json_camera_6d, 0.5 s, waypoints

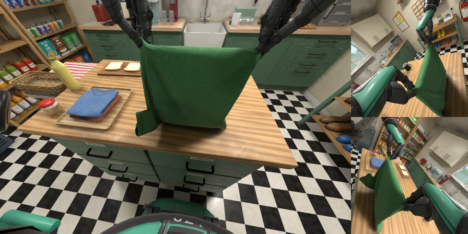R 179 -141 226, -13 51 85, -64 -70 33, 0, tips 17 45 125, 23 53 127, 7 49 126, -13 47 122, -28 49 109. L -71 -170 251, 21 54 81, -81 56 -16, 0, tips 18 -36 125, 22 -51 126, 9 -51 127, -13 -47 122, -27 -49 109. Base. Head 9 43. Camera 1308, -2 -65 -76
{"right": {"position": [0.179, -0.141, 0.226], "rotation": [-0.759, 0.500, -0.417, -0.639, -0.697, 0.327], "gripper": 0.000, "thumb": [0.017, 0.045, 0.125], "index": [0.023, 0.053, 0.127], "middle": [0.007, 0.049, 0.126], "ring": [-0.013, 0.047, 0.122], "little": [-0.028, 0.049, 0.109]}, "left": {"position": [-0.071, -0.170, 0.251], "rotation": [0.543, 0.627, -0.559, -0.812, 0.562, -0.160], "gripper": 0.000, "thumb": [0.018, -0.036, 0.125], "index": [0.022, -0.051, 0.126], "middle": [0.009, -0.051, 0.127], "ring": [-0.013, -0.047, 0.122], "little": [-0.027, -0.049, 0.109]}, "base": [0.000, 0.000, 0.000], "head": [0.150, 0.750]}

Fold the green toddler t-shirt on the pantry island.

{"right": {"position": [0.173, -0.147, 0.153], "rotation": [-0.702, 0.547, -0.456, -0.694, -0.669, 0.266], "gripper": 0.000, "thumb": [0.019, 0.080, 0.107], "index": [0.019, 0.029, 0.115], "middle": [0.005, 0.038, 0.119], "ring": [-0.013, 0.047, 0.122], "little": [-0.027, 0.049, 0.109]}, "left": {"position": [-0.080, -0.175, 0.176], "rotation": [0.472, 0.661, -0.583, -0.847, 0.524, -0.091], "gripper": 0.000, "thumb": [0.019, -0.073, 0.107], "index": [0.018, -0.030, 0.115], "middle": [0.005, -0.039, 0.120], "ring": [-0.013, -0.048, 0.121], "little": [-0.028, -0.050, 0.109]}, "base": [0.000, 0.000, 0.000], "head": [0.150, 0.749]}
